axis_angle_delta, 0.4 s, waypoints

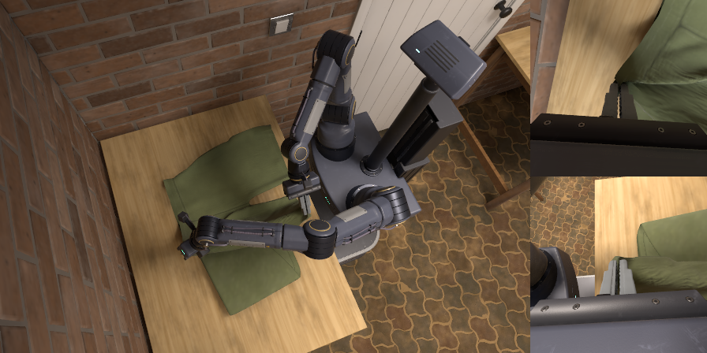R 325 113 195, -1 65 -76, 100 0 -1, 4. L 724 88 111, 34 -6 -94, -90 -31 -31, 3. Base. Camera 674 417 1448, -20 -34 -92, -93 37 6

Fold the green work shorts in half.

right position: -0.1 2.3 -3.0; rotation: 1.00 -0.09 0.04 0.9; gripper: 0.3
left position: 0.0 1.4 -1.2; rotation: 0.46 0.13 -0.88 9.6; gripper: 0.1
base: 0.0 0.0 0.0
